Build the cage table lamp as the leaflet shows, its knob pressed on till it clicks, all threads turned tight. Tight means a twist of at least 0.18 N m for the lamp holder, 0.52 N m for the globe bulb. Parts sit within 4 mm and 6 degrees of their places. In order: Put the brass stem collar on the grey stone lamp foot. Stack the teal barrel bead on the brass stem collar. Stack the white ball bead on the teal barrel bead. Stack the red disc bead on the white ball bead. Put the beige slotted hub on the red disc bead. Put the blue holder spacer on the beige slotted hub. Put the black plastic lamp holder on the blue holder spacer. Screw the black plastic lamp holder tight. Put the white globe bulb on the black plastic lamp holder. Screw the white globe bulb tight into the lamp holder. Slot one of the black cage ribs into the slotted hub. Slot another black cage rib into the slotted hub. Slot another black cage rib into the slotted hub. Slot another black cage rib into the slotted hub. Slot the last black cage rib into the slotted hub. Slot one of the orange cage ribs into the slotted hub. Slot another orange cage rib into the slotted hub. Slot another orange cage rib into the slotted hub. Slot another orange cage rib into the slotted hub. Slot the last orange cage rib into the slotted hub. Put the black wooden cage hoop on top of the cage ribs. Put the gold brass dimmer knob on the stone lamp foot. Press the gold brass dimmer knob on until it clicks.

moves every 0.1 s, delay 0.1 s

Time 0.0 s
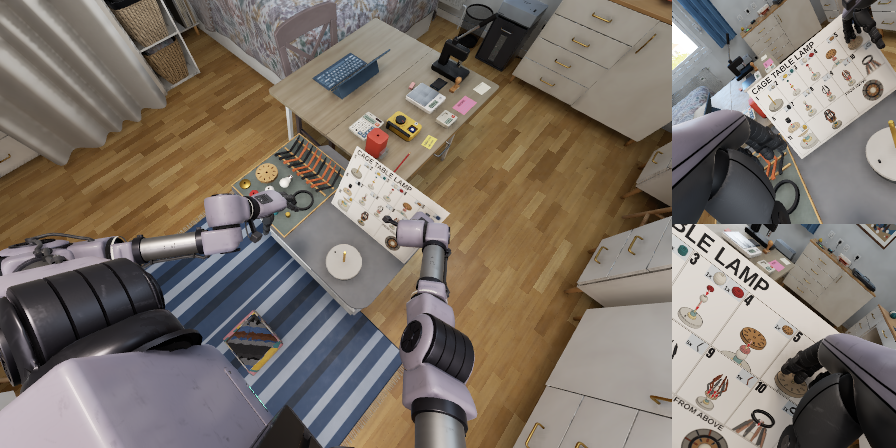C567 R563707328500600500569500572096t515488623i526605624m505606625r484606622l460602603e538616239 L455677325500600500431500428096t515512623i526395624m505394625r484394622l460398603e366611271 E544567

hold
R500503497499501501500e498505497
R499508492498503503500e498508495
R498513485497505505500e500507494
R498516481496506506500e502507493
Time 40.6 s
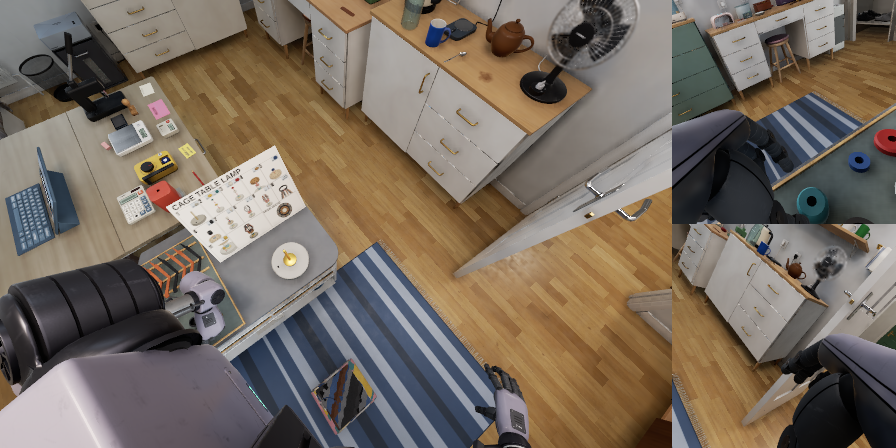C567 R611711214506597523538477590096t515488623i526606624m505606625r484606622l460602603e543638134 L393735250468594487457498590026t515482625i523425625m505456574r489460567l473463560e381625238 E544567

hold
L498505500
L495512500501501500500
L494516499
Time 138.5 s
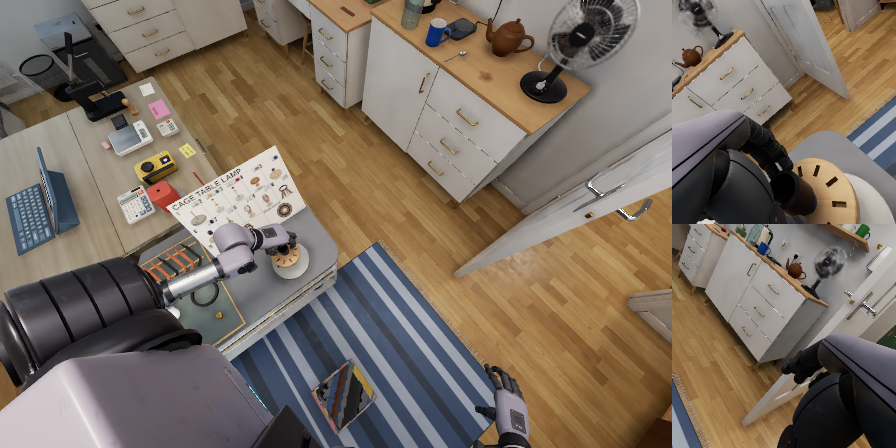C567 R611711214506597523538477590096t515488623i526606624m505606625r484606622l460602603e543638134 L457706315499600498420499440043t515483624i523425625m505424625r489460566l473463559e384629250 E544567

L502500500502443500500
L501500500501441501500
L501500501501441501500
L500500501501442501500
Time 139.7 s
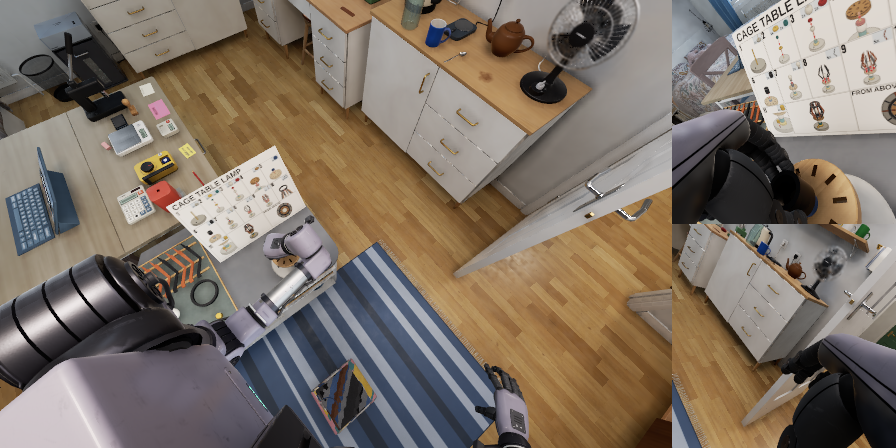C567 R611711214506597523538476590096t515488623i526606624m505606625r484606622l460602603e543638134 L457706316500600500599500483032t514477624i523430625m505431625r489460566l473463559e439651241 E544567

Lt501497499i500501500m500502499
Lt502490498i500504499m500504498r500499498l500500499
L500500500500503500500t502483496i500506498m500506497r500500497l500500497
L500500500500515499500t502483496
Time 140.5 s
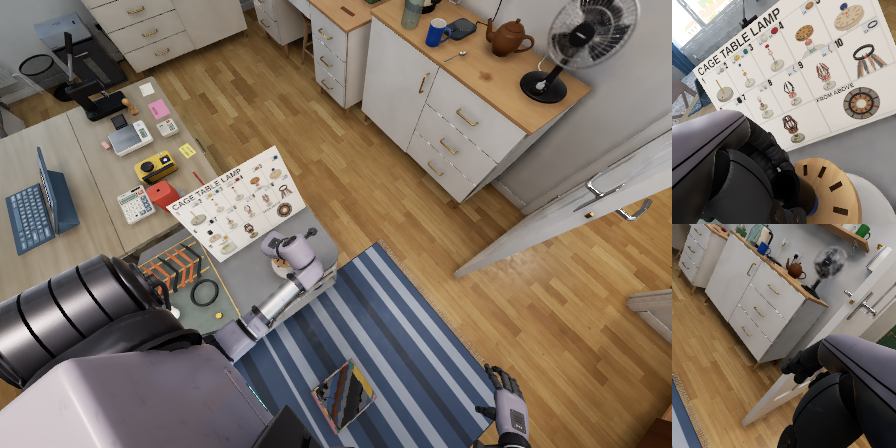C567 R611711214506597523538477590096t515488623i526606624m505606625r484606622l460602603e543638134 L457706316500600499579500439029t515476624i522431625m505433625r489460561l473463555e435649234 E544567

L500500500501557499500l500499498
L501500500500558499500
L501500500500558499500r500499498l500499498
L501500500500558499500
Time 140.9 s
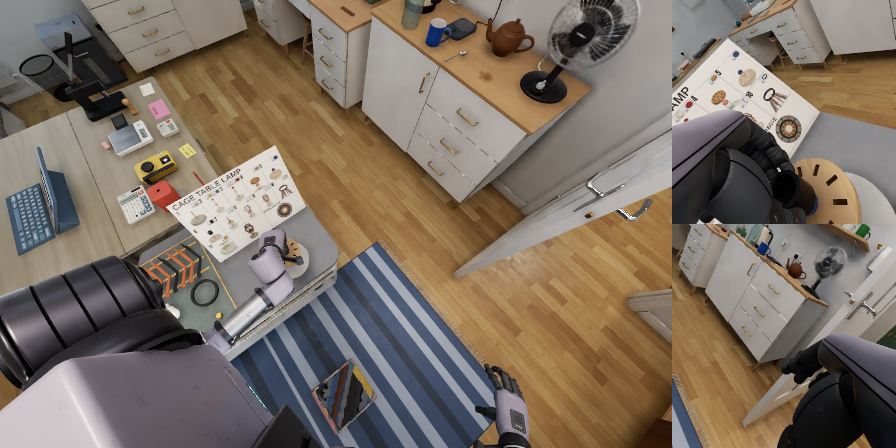C567 R611712214505597523538477590096t515488623i526606624m505606625r484606622l460602603e543638134 L457706316499600499507499400029t514476624i522431625m505432625r489460558l473462553e416643226 E544567

L501500500500558499500
L501500499500558498500r500499499l500499499
L500500499499556498500
L500500499499555499500
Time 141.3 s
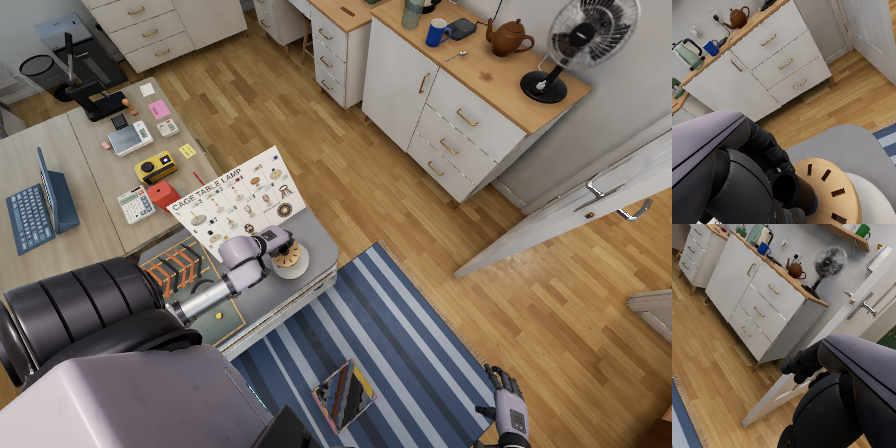C567 R611712214505597523538477590096t515488623i526606624m505606625r484606622l460602603e543638134 L457706315499600501428500430029t514476624i522431625m505432625r488458557l472461552e392634238 E544567

L501500499499556499500
L501500499498555500500
L500500499498557500500
L500500498498558500500
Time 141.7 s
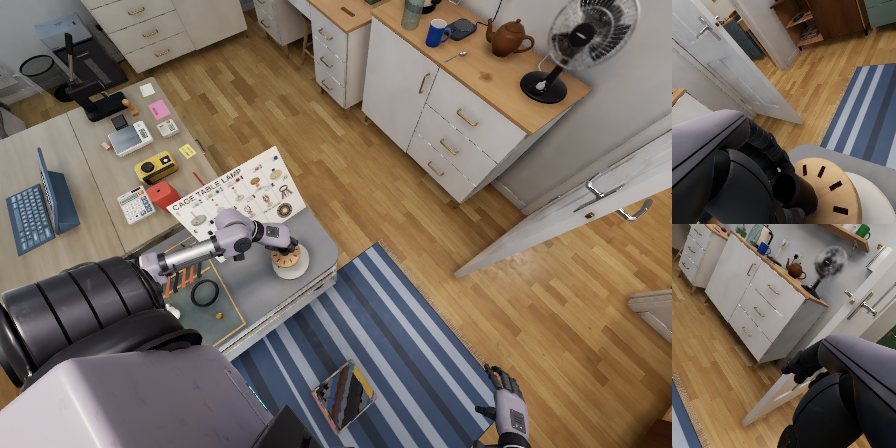C567 R611712214506597523538477590096t515488623i526606624m505606625r484606622l460602603e543638134 L458706315499600501400499505029t514476624i522432625m505433625r488458556l472460551e380624265 E544567

L500500498498559500500
L500500498498559500500
L500500499498557500500t501489498i500505499m500505499r500499499
L500500499498548501500t500496499i500502499m500502499r500499500
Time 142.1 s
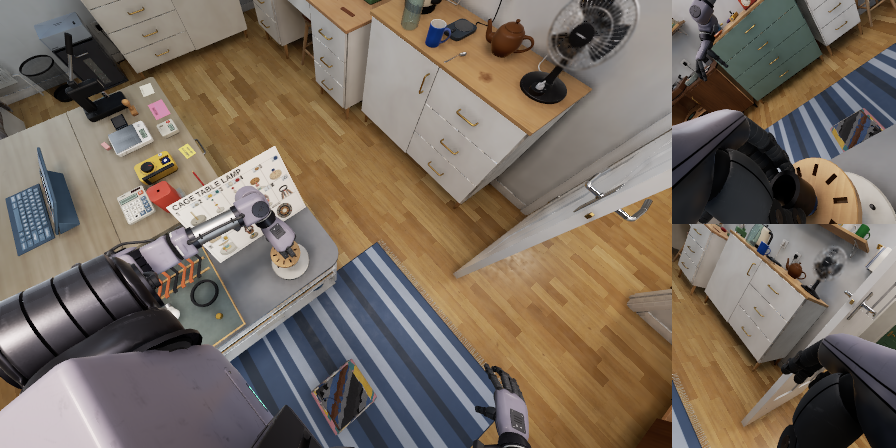C567 R611712214506597523538477590096t515488623i526606624m505606625r484606622l460602603e543638134 L457706315501600502439499579029t514476624i522432625m505433625r488458556l472460551e392632278 E544567

L500500499498537502500t500501500i500499500m500499500r500501500
L499500499499521502500r500501501
L499499499499508501500i500499500m500499500
Lt500500499i500499500m500498500
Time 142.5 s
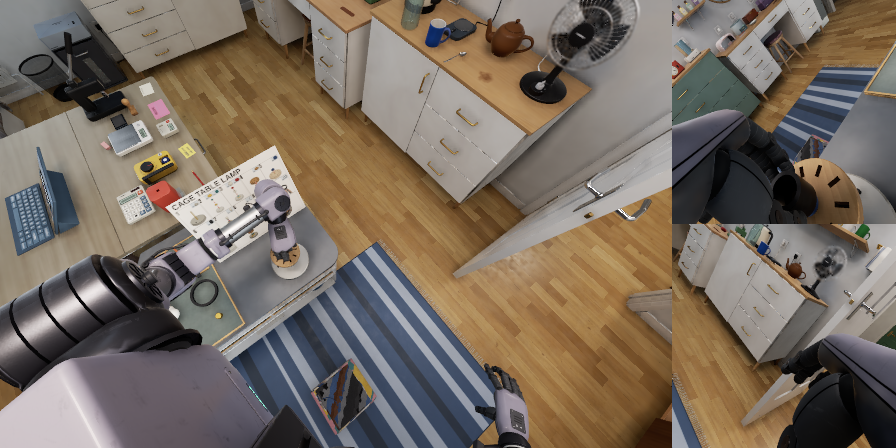C567 R611711214506597523538477590096t515488623i526606624m505606625r484606622l460602603e542638134 L457706315501600500479500598032t514478624i522431625m505432625r488458556l472460551e408641278 E544567

Lt500502500i500497500m500496500
Lt501505500i501494500m500494500r500501502l500501502
L500500500500497501500t501505500m500495500r500501505l500501504
L500500500500484500500t501503500r500501505l500501505
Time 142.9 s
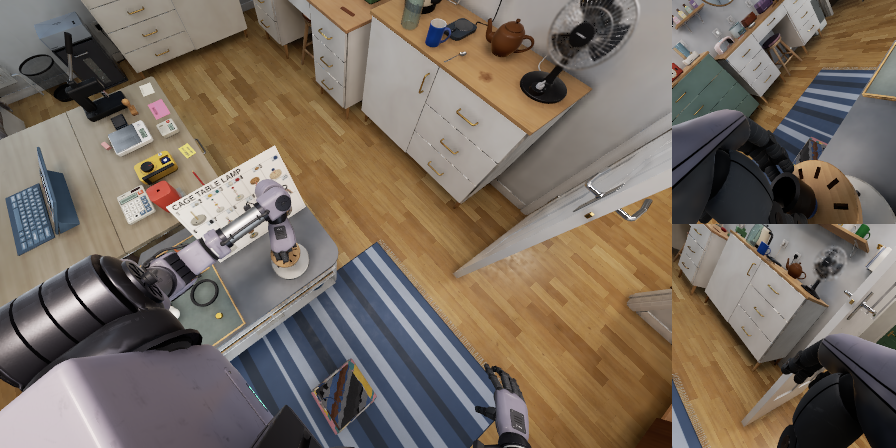C567 R611711214506597523538477590096t515488623i526606624m505606625r484606622l460602603e543638134 L457706315500600499479501598040t514481624i523426625m505427625r488459558l473461552e409641278 E544567

L500500500501470500500t501500500m500498500r500501506l500501505
L499500500501456500500t500499500m500499500r500501505l500501504
L500500500500447500500
L500500500500443499500
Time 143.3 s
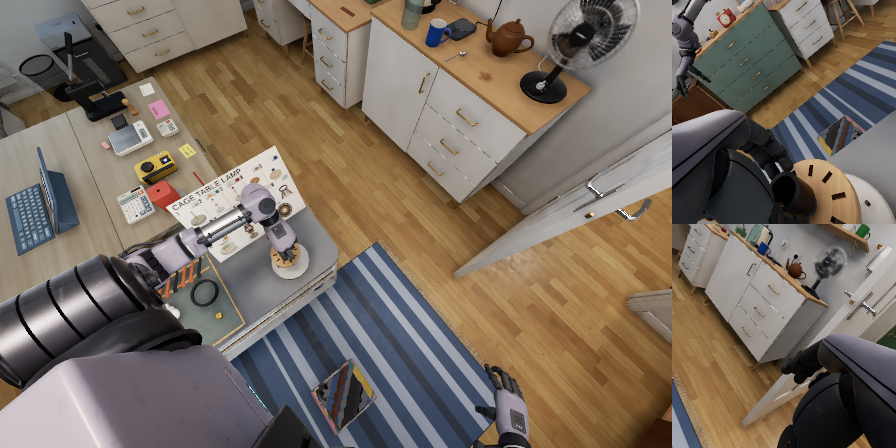C567 R611711214506597523538477590096t515488623i526606624m505606625r484606622l460602603e543638134 L457707315499600501435499576044t515483624i523424625m505424625r489460565l473462558e397635278 E544567

L500500500500441499500l500500501
L500500499501442499500
L501500499501442499500
L502499499501443498500
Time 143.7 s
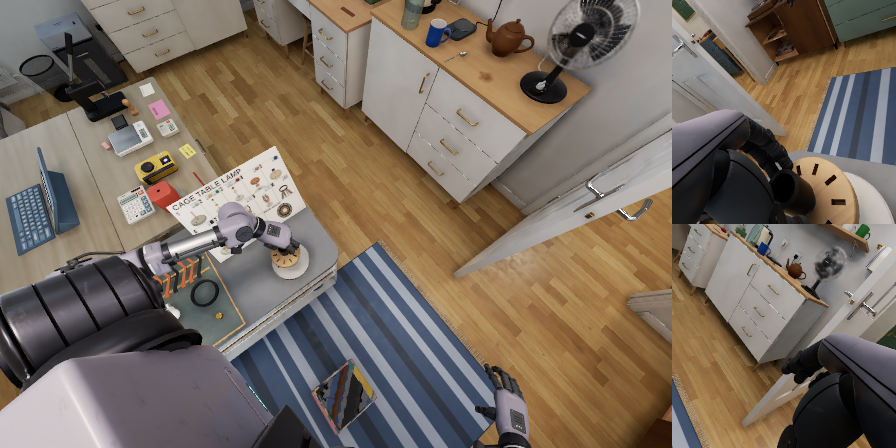C567 R611711214505597523538476590096t515488623i526606624m505606625r484606622l460602603e543638134 L457707315498600499400498500043t515482624i523424625m505424625r489460566l473462559e381624270 E544567

L501499500502445499500
L501499500502444500500
L501500499502443500500
L501500500502442500500
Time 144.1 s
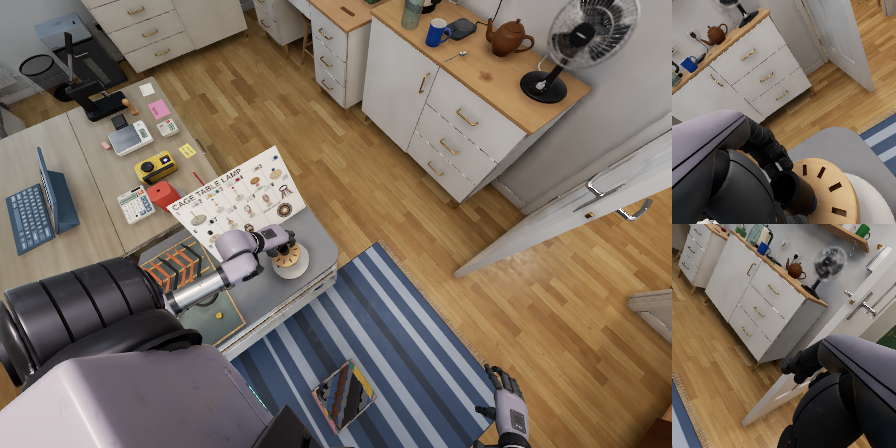C567 R611711214506597523538477590096t515488623i526606624m505606625r484606622l460602603e543638134 L457706315500600499432499427043t515482624i523424625m505424625r489460566l473462560e387631244 E544567

L501500501501441501500
L501500501501442501500
L500500501501443501500
L500500500501443501500
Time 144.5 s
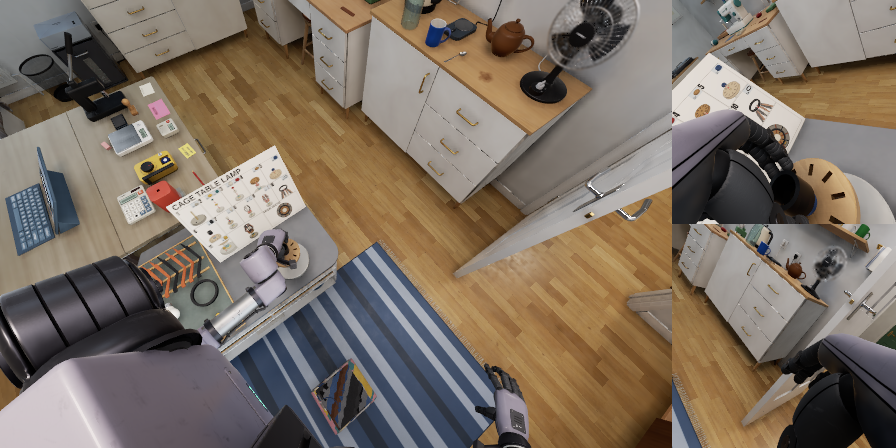C567 R611711214506597523538477590096t515488623i526606624m505606625r484606622l460602603e543638134 L458707316501600499511499401043t515482624i523424625m505424625r489460566l473462560e411641227 E544567

L500499500501441502500
L501499500500441502500
L500499501500444501500t500498500i500502500m500501500
L500499501500451501500t500495500i500505500m500505500
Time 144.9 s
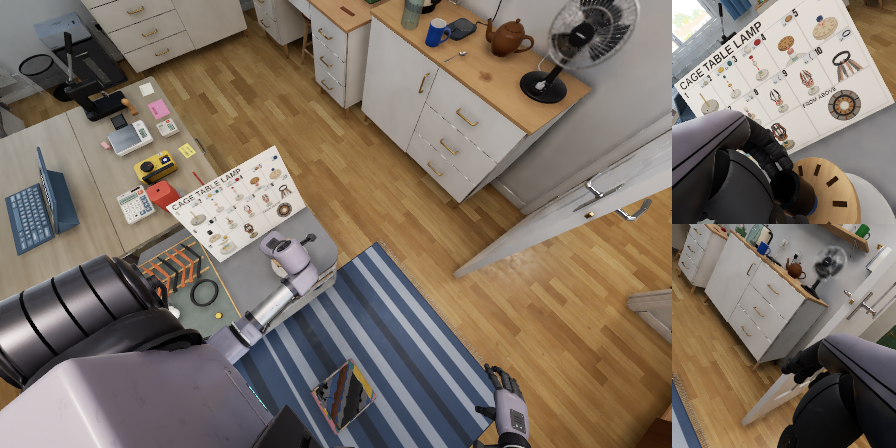C567 R611711214506597523538477590096t515488623i526606624m505606625r484606622l460602603e543638134 L457707315501600500582499443043t515482624i523424625m505424625r489460566l473462560e431648231 E544567

L500499500500462502500t500492500i499508500m500508500
L500500500499479501500t500490500i499510500m500511500
L499500500t500489500i500505500m500510500
L499500499499499501500t501494499i500504499m500503499
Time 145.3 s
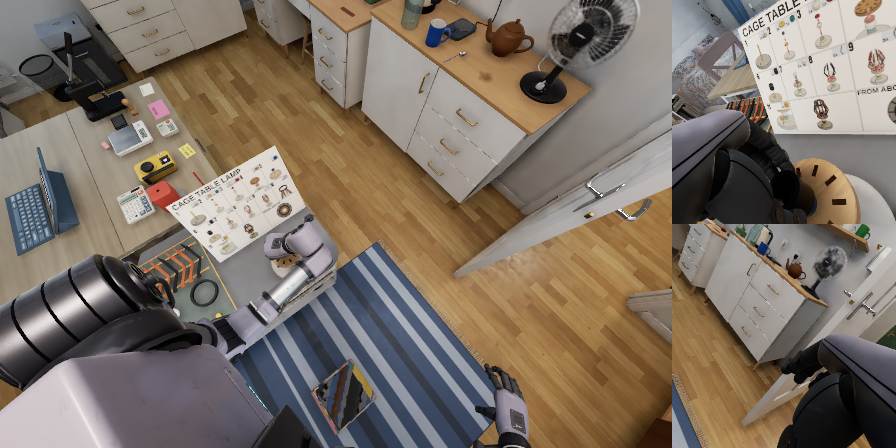C567 R611711214506597523538476590096t515488623i526606624m505606625r484606622l460602603e543638134 L457706316500600500599500485031t514477625i522432626m505432626r489460566l473462560e439651242 E544567

Lt503476492i499510496m500509495r500499498l500500498
Lt505461483i499518493m500516491r500500497
Lt505457480i498521492m500520490l500500497
L499500500500502500500t505457480i498523492m500521490r500500497
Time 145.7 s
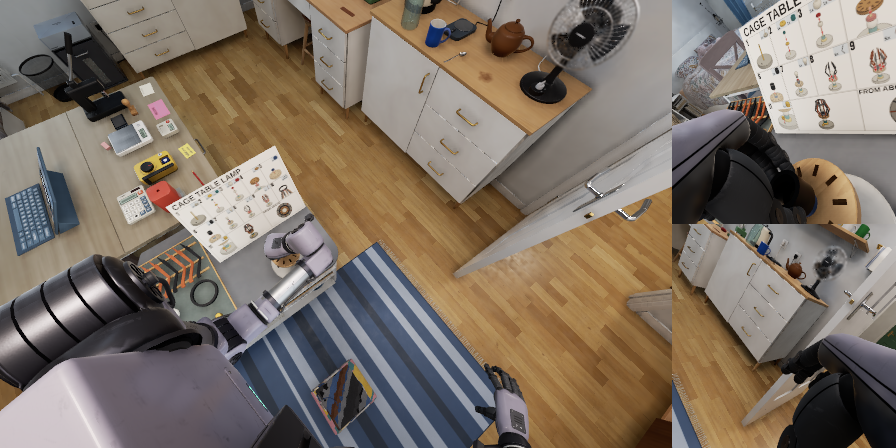C567 R611711214506597523538477590096t515488623i526606624m505606625r484606622l460602603e543638134 L457707316500600500599500485028t515475624i522432625m505432625r489460564l473462558e440651243 E544567

L499500500500514500500m500521491r500500497l500500498
L499500500500529500500l500500498
L499500499500543500500r500500497l500500498
L499500500500553500500
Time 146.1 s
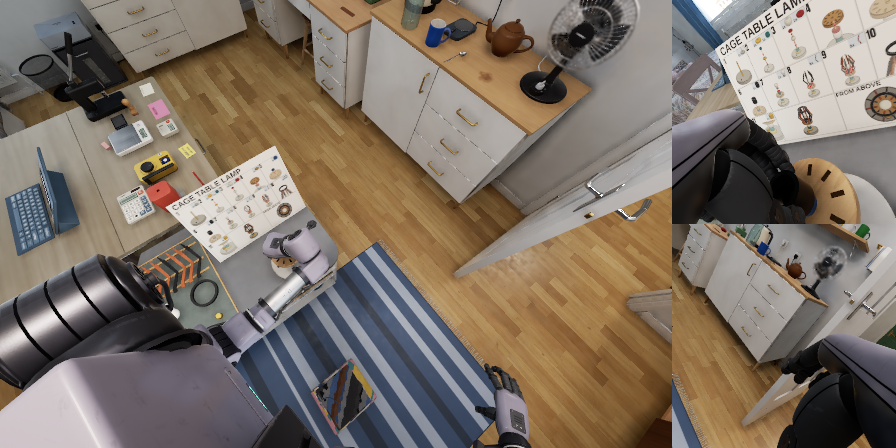C567 R611711214506597523538477590096t515488623i526606624m505606625r484606622l460602603e543638134 L458707316500600499591500458027t514474624i522433625m505432625r489460560l473462555e438651239 E544567

L499500500500557500500r500499497l500499498
L499500500501558499500
L499500500501558499500
L500500500500557499500r500499499l500499498
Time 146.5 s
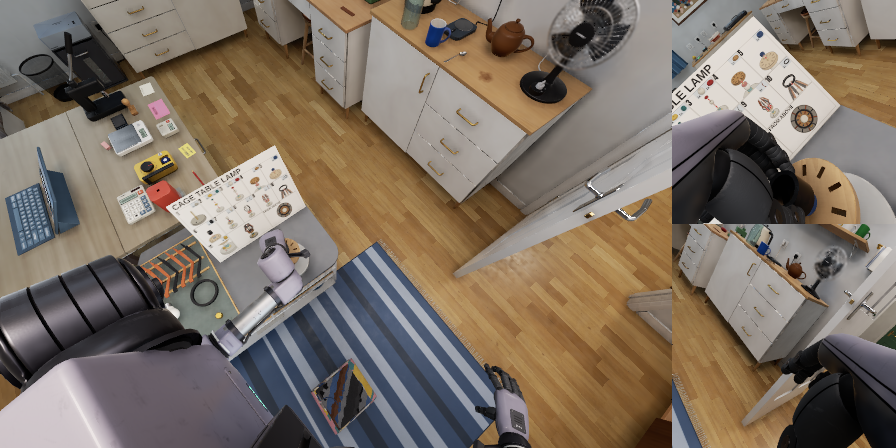C567 R611711214506597523538477590096t515488623i526606624m505606625r484606622l460602603e543638134 L458707316500600499530499405027t514474624i522433625m505432625r488459557l473462553e422645226 E544567

L500500500500559499500
L500500500500559499500
L500500500500559499500t507458480r500499499l500499499
L500500500500557499500
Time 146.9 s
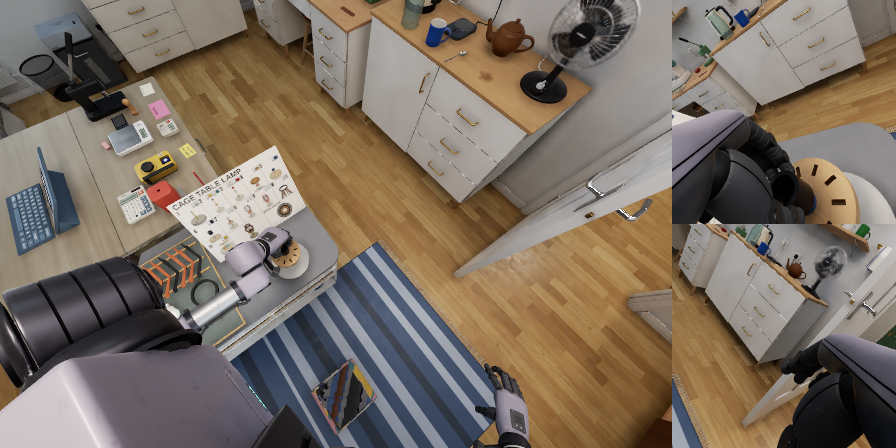C567 R611712214505597523538477590096t515488623i526606624m505606625r484606622l460602603e543638134 L458707315499600499447499415027t514474624i522433625m505432625r488458556l472461551e399637233 E544567

L500500500500557499500
L500500500499555499500
L500500500499555499500
L500500499499558500500
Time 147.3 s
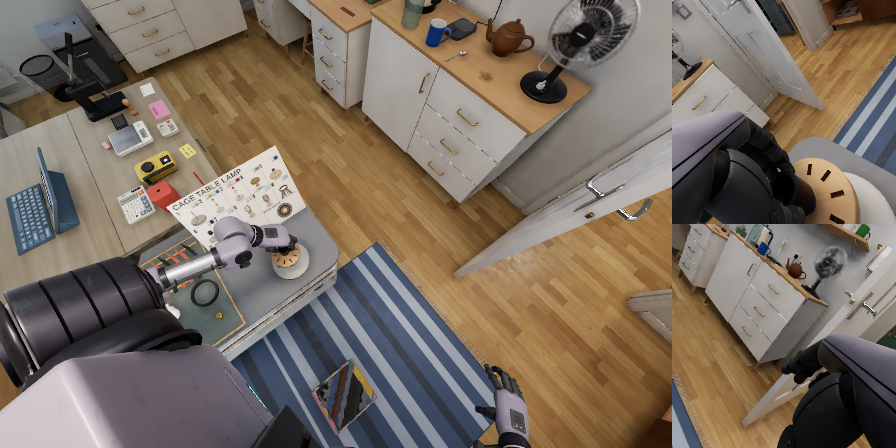C567 R611712214506597523538477590096t515488623i526606624m505606625r484606622l460602603e543638134 L457707315499600501402499482027t514474624i522433625m505432625r488457556l472460551e382626258 E544567

L500500499499558500500
L500500499498558500500
L500500499498558500500
L500500499498557500500t505465486i499518494m500517493
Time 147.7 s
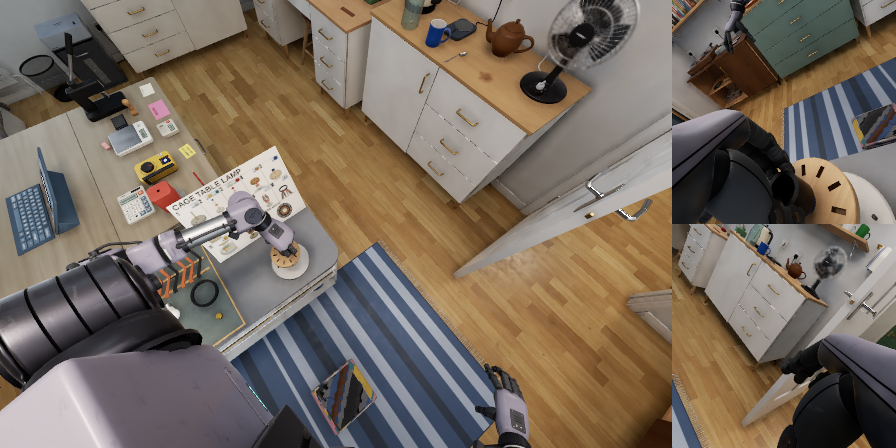C567 R611712214506597523538477590096t515488623i526606624m505606625r484606622l460602603e543638134 L457707315499600501422499563027t514475624i522433625m505432625r488457556l472460551e387628276 E544567

L501500499499549500500t502486497i499507499m500507498
L501500499499539500500t500500499i500499500m500499500
L500500499499524501500t499500500
L500500499t499499500i500499500
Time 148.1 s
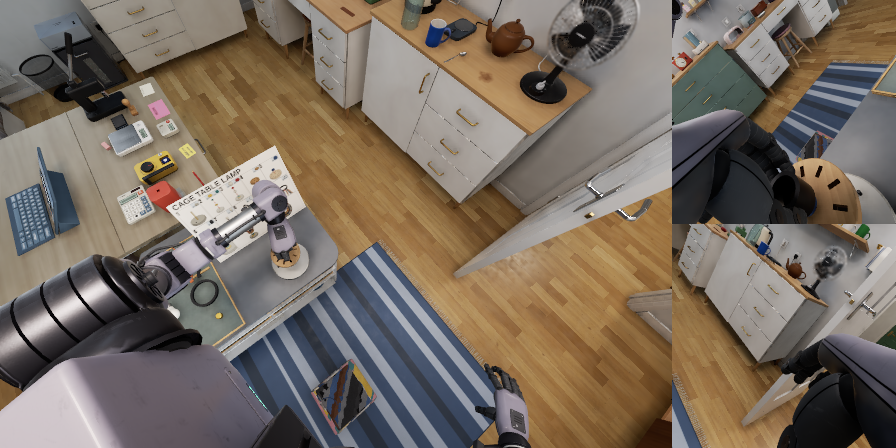C567 R611711214506597523538477590096t515488623i526606624m505606625r484606622l460602603e543638134 L457707315501600500476500597031t515478624i522432625m505432625r488457556l472460551e406640278 E544567

Lt499499500i500499500m500499500
Lt500500499i500497500m500497500
Lt500505499i501494500m500494500r500501502l500501502
L501500500500499500500t500506499i501493500m500493500r500501505l501502505
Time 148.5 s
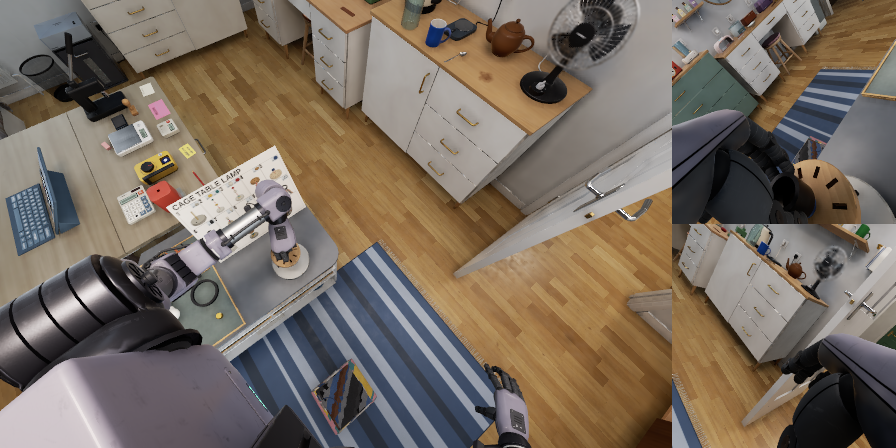C567 R611712214506597523538477590096t515488623i526606624m505606625r484606622l460602603e543638134 L457707315500600500479500598035t515479624i523430625m505430625r488457556l472460551e409642278 E544567

L500500500500488500500t500505500m500496500r500501506l501502506
L500500500500474500500t500501500i500499500r500501506l500501505
L499500500500461500500t500499501r500501505l500500504
L500500500500451500500r500501504
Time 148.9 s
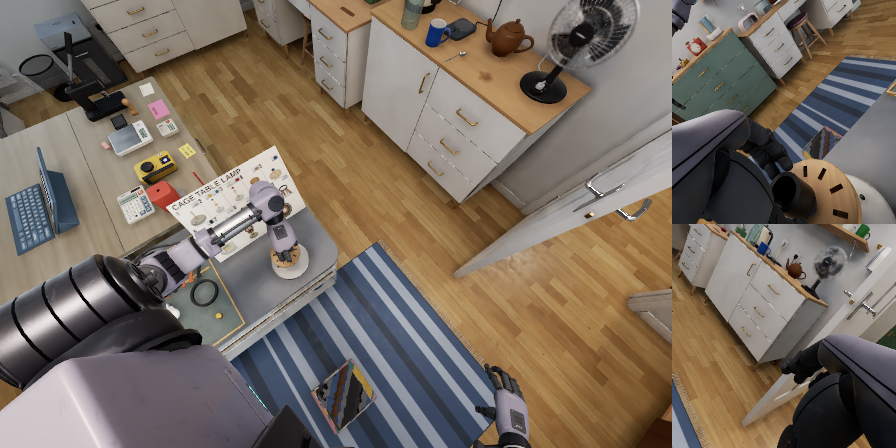C567 R611711214506597523538477590096t515488623i526606624m505606625r484606622l460602603e543638134 L458707315499600500455500589045t515484624i523424625m505424625r489459563l473462557e404639278 E544567

L500500500500446499500t500498500
L500500500501445499500
L500499499501445499500
L501499499501444499500
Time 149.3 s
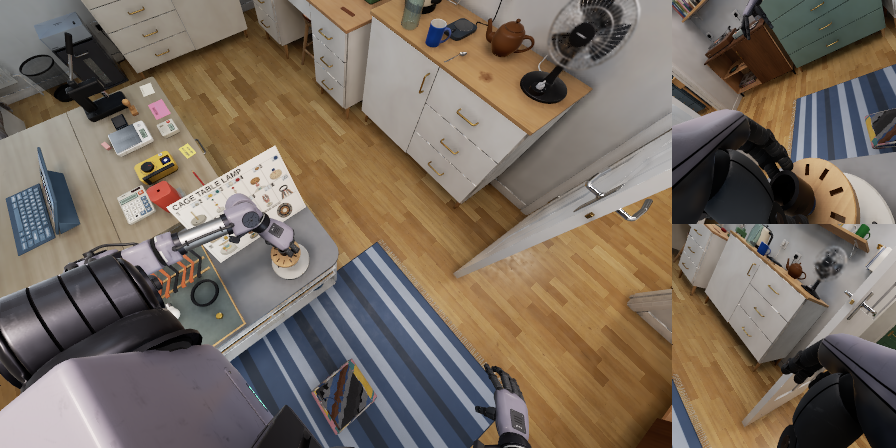C567 R611711214505597523538477590096t515488623i526606624m505606625r484606622l460602603e543638134 L458707315498600500405498531043t515482624i523425625m505424625r489460566l473462559e386627275 E544567

L501500499501446499500
L501500500501446499500
L501500500502446499500
L501499500502445500500
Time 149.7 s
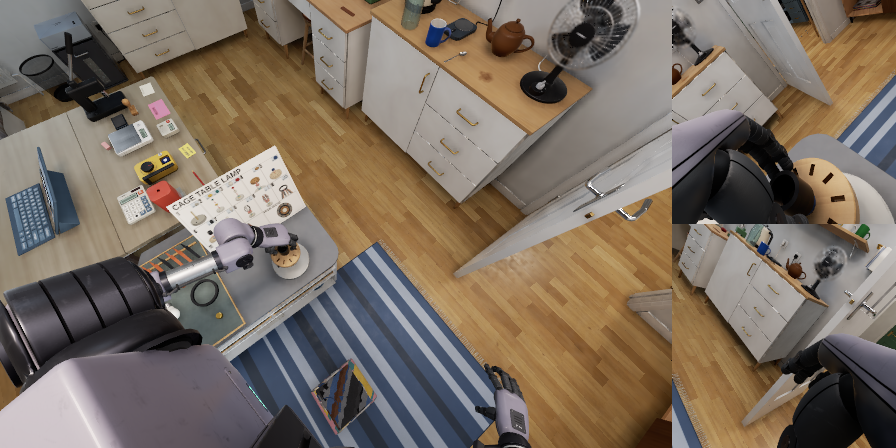C567 R611711214506597523538477590096t515488623i526606624m505606625r484606622l460602603e543638134 L458707316499600498412499453042t515482624i523425625m505424625r489460566l473462559e382627255 E544567

L500500499501445500500
L500500500502446500500
L500500500502445501500
L501500500501446501500i500501500m500501500
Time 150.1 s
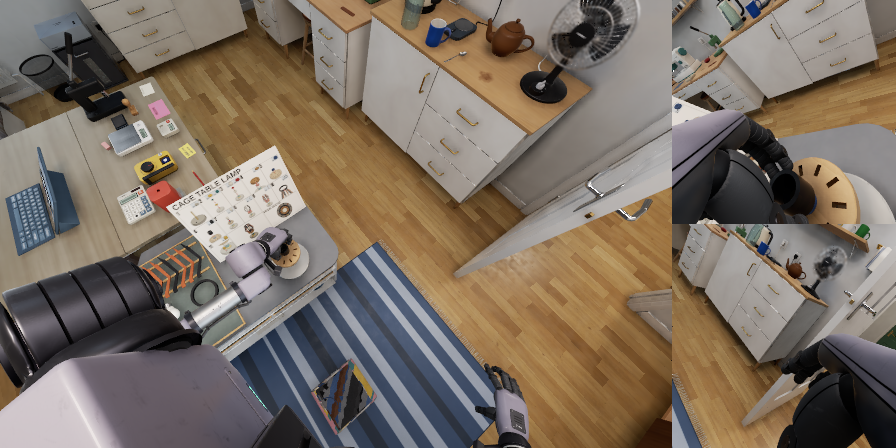C567 R611711214506597523538477590096t515488623i526606624m505606625r484606622l460602603e543638134 L457707315500600499472499404042t515482624i523425625m505424625r489460566l473462559e399637232 E544567

L501500501501452501500t500496500i500504500m500505500
L501499501501464501500t500493500i499508500m500508500
L500499500501477501500t500490500i499510500m500510500
Lt500490500i499510500m500510500
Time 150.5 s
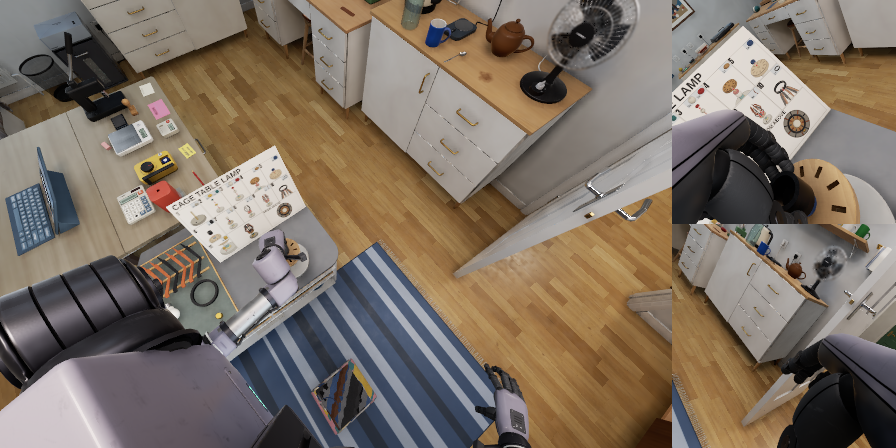C567 R611711214506597523538477590096t515488623i526606624m505606625r484606622l460602603e543638134 L458707316501600500534500406033t515477624i523430625m505430625r489460566l473462559e419644226 E544567

Lt501496499i500502499m500503499
Lt503479494i499510497m500510495r500500498l500500499
Lt505463485i499517493m500517491r500500497l500500497
Lt505458481i498521492m500521490
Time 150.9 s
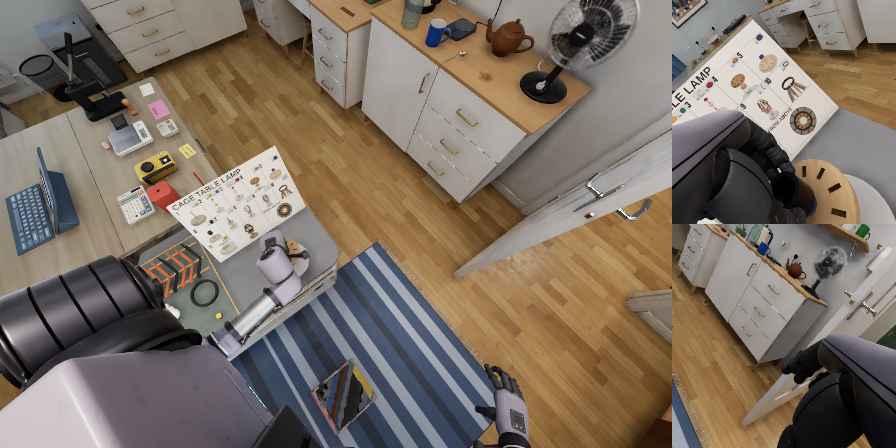C567 R611711214506597523538477590096t515488623i526606624m505606625r484606622l460602603e543638134 L458707316500600500537500407028t515475624i522432625m505432625r489460565l473462559e421645226 E544567

L499500500500501500500r500500497
L499500500500507500500t505459481i498523492m500522490r500500497l500500498
L499500500500513500500l500500498
L499500500500517500500r500500497l500500498
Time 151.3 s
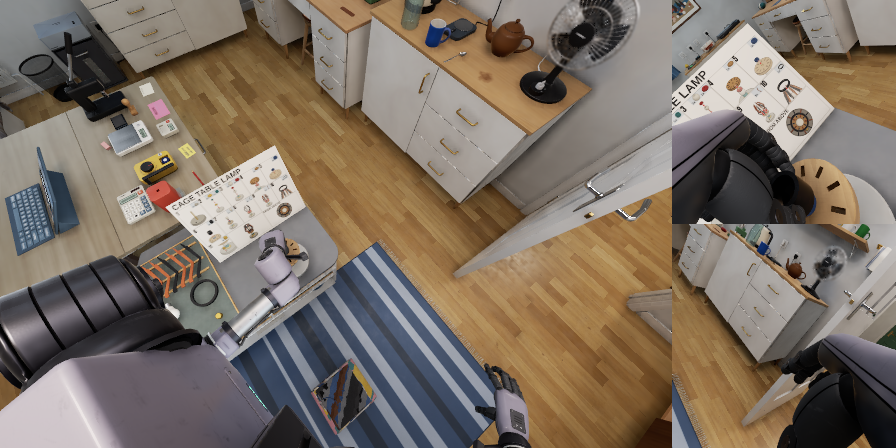C567 R611711214506597523538477590096t515488623i526606624m505606625r484606622l460602603e543638134 L458707316500600500531500405027t515474624i522433625m505432625r489460561l473462555e420644225 E544567

L499500500500518500500l500499498
L499500500500520500500
L499500500500522500500r500499498l500499498
L499500500500523500500
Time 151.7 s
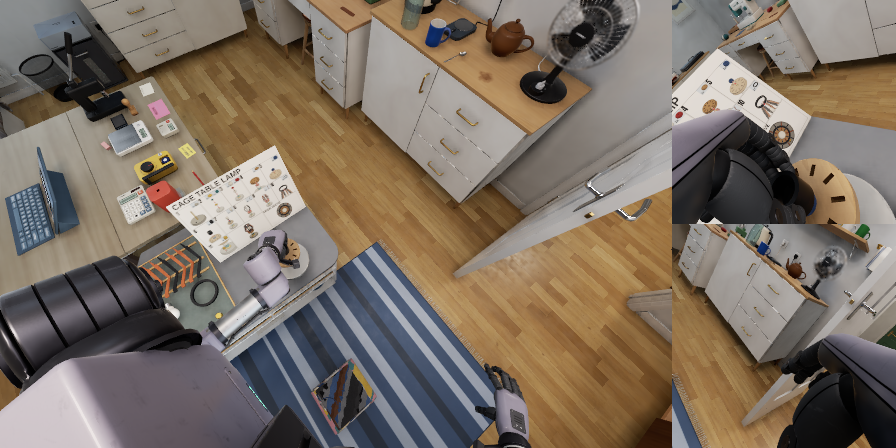C567 R611711214506597523538477590096t515488623i526606624m505606625r484606622l460602603e543638134 L458707315500600500504500400027t515474624i522433625m505432625r489460558l473461553e413642226 E544567

L499500500500524500500
L500500500500523500500r500499499l500499499
L500500500500522500500
L500500500500518500500
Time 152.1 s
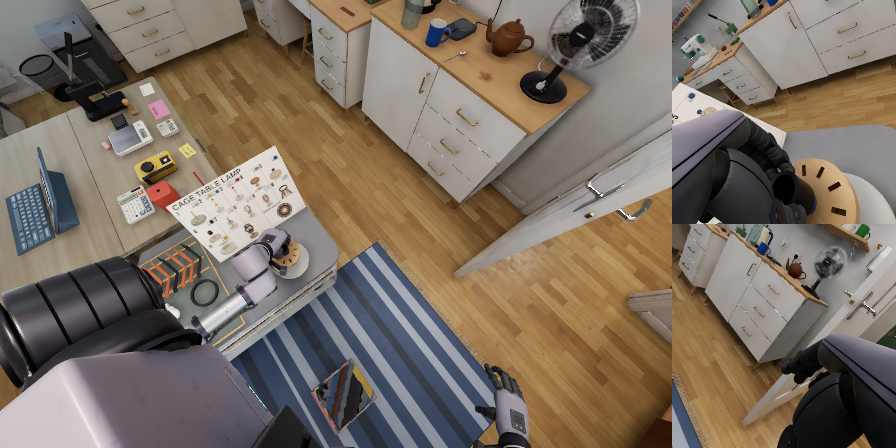C567 R611711214506597523538477590096t515488623i526606624m505606625r484606622l460602603e543638134 L458707315499600500470500404027t516474624i522433625m505432625r488458557l472460552e404639229 E544567

L500500500500512499500
L500500500500509499500
L500500500500508500500
L500500500500499500500
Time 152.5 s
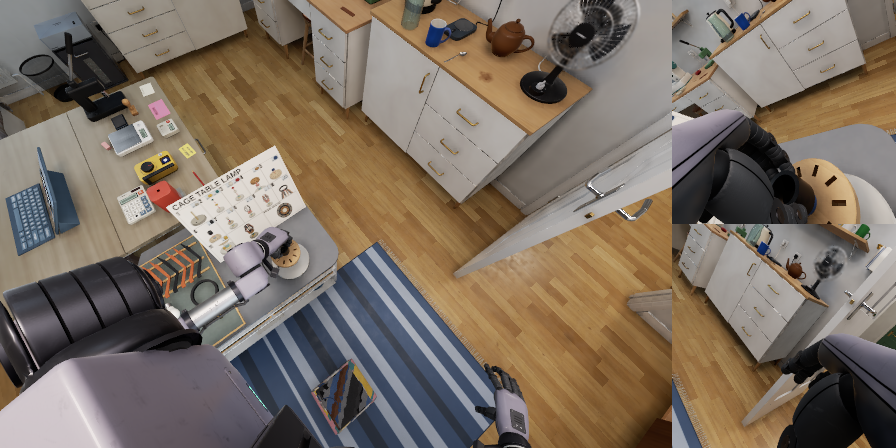C567 R611711214506597523538477590096t515488623i526606624m505606625r484606622l460602603e543638134 L458707315500600500454500411027t517474624i522432625m505432625r488458556l472460551e398636232 E544567

hold
Lt501459481m500521491r500499499
hold
hold
L500501500500506500500
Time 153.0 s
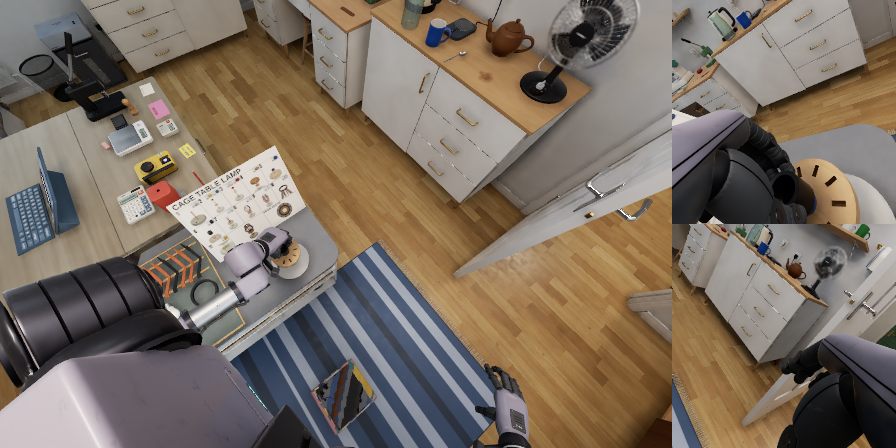C567 R611711214506597523538477590096t515488623i526606624m505606625r484606622l460602603e543638134 L458707315500600500457500410027t516474624i522432625m505432625r488457556l472460551e398636232 E544567

L500501500500512500500
L499501500500514500500
L499501500500515500500
L499501500500515500500
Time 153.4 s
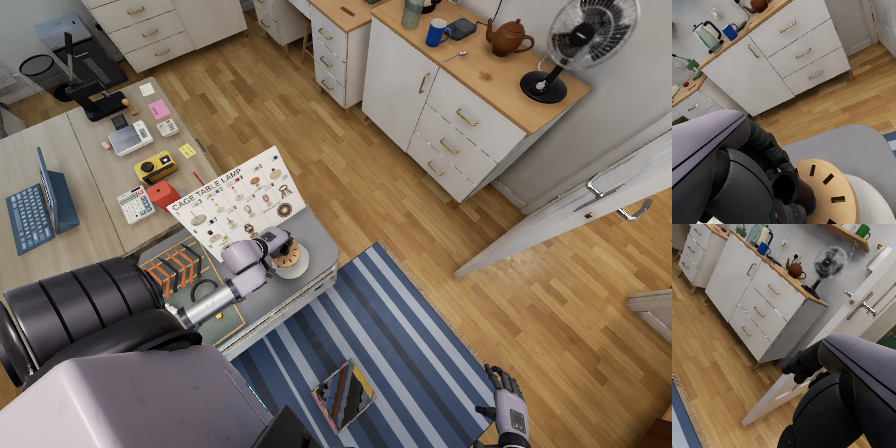C567 R611712214506597523538477590096t515488623i526606624m505606625r484606622l460602603e543638134 L458707315500600500445500416027t516474624i522433625m505432625r488457555l472460551e395635235 E544567

L499501500500514500500
L499501501500509500500
hold
hold
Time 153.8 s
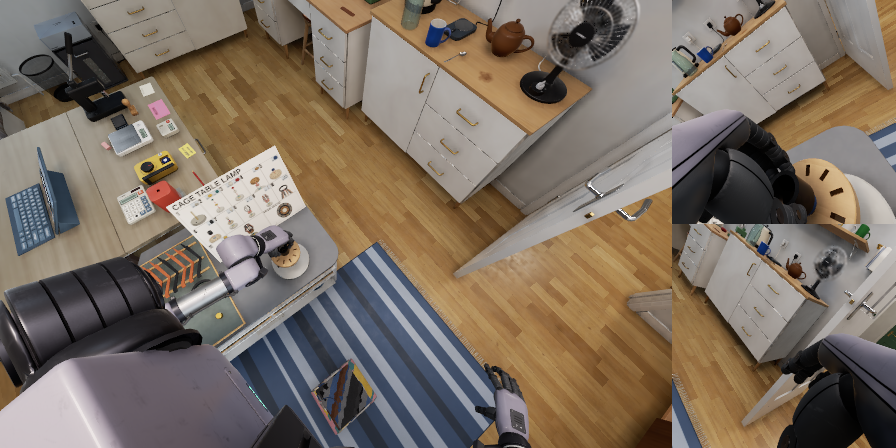C567 R611711214506597523538477590096t515488623i526606624m505606625r484606622l460602603e543638134 L458707315500600500432500427027t517474624i522432625m505432625r488457555l472460551e390633240 E544567

hold
L500501500500506500500
L500501500500512500500
L500501500500514500500t500459481
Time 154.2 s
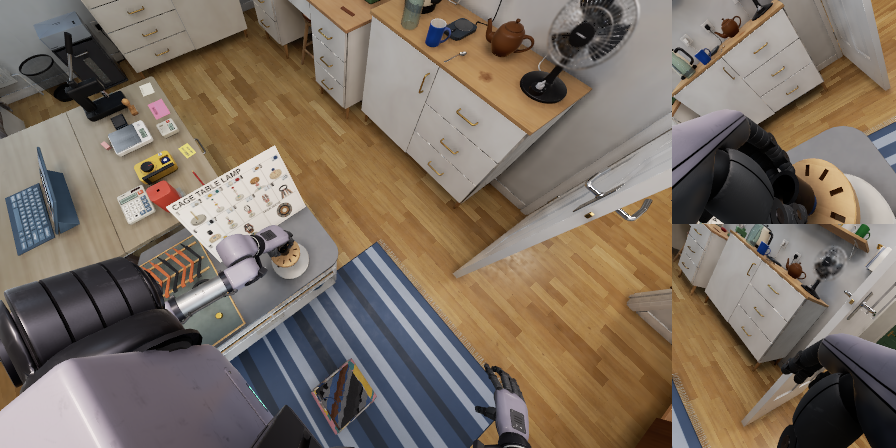C567 R611711214506597523538477590096t515488623i526606624m505606625r484606622l460602603e543638134 L458707315500600500429500429027t517474624i522433625m505432625r488457555l472460551e389632241 E544567

L500501500500514500500
L500501500500514500500
L500501500500513500500
L500501500500508500500
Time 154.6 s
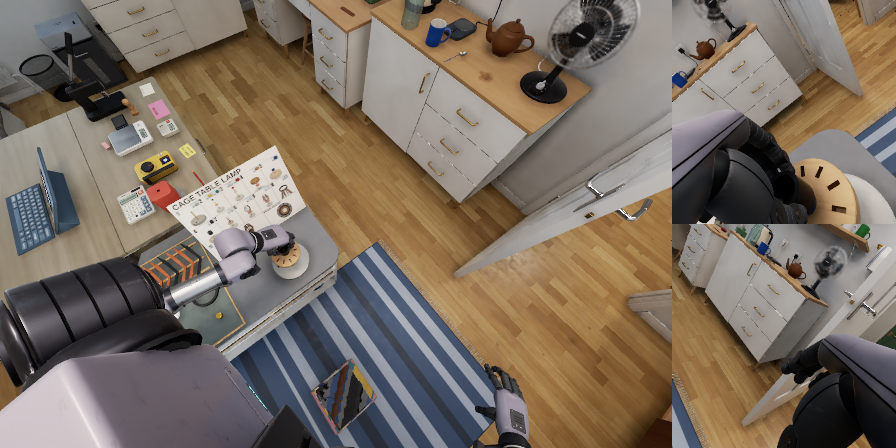C567 R611712214506597523538477590096t515488623i526606624m505606625r484606622l460602603e543638134 L458707315500600500417500444027t517474624i522432625m505433625r488457555l472460551e385630247 E544567

L500501500500504500500
hold
hold
Lt498478493i499512497m500511496
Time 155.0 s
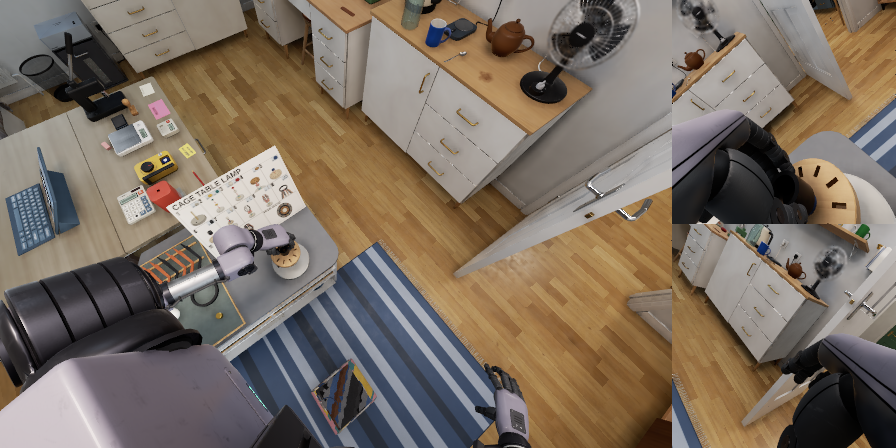C567 R611711214506597523538477590096t515488623i526606624m505606625r484606622l460602603e543638134 L457707315500600500414500449027t517474624i522432625m505433625r488457555l472460551e384629249 E544567

Lt499500500i500501500m500501500
Lt500501500i500499500m500499500
hold
Lt499500500i500499500m500499500
Li500499500m500499500
Lt499504500i500495500m500495500r500500501
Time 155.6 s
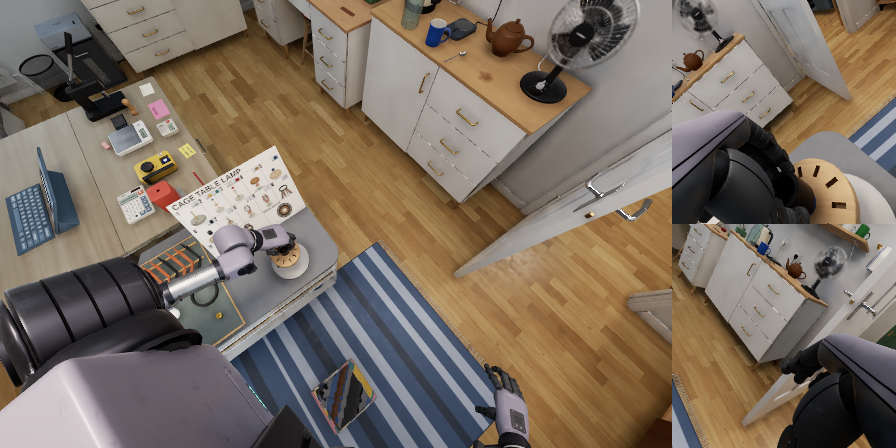C567 R611711214506597523538477590096t515488623i526606624m505606625r484606622l460602603e543638134 L458707315500600500413500450032t517477624i523430626m505430625r488457555l472460551e384629249 E544567

Lt499508500i501491500m500491500r500502505l500501504
Lt498508500i501493500r500503506
Lt499504500i500497500m500497500r500503507l500501504
Lt499500500r500501506l500501504
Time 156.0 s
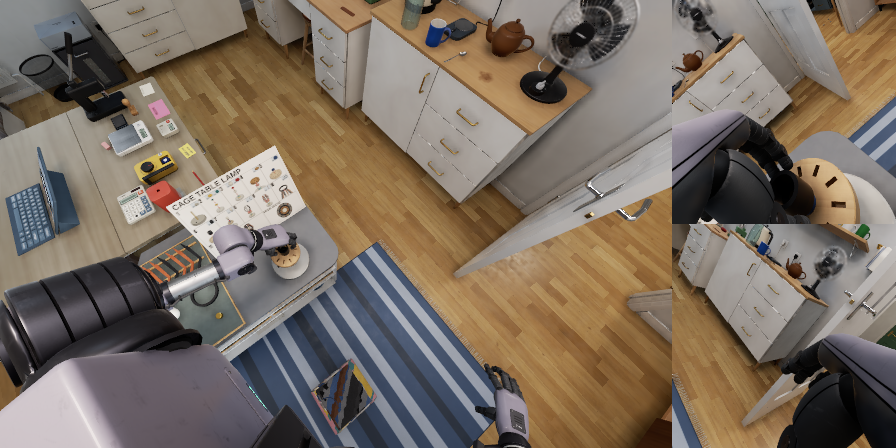C567 R611711214506597523538477590096t515488623i526606624m505606625r484606622l460602603e543638134 L457707315500600500413500450047t516484625i523422626m505422625r489460561l473461555e384629250 E544567

Li500501500l500501504
Ll500501503
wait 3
L500499500
L500497500
